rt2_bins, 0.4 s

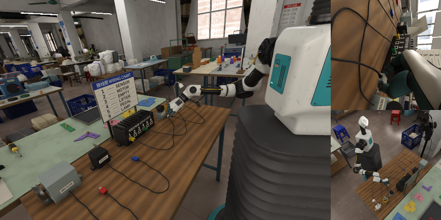R 497 -407 68, 57 -24 -78, 42 90 4, 6, tips 16 31 124, 19 60 125, 7 45 63, -10 43 56, -22 42 51. Base. Camera 331 511 563, 19 -88 -43, -98 -17 -9

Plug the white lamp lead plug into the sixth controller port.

0 163 183 128 130 127 128 255 129 127 129 128 128 128 128 128 128 128 128 128 128 128 128 128 128 128
